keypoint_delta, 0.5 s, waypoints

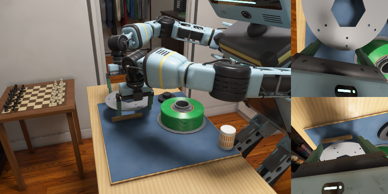R -111 461 957, 6 97 -22, 95 1 31, 110. L -52 462 781, -6 98 19, 95 0 31, 110. Base. Camera 543, -1 46 89, 100 2 0

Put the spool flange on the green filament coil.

R615469474489501516499498476 L577469469513500483503501523 B500500500
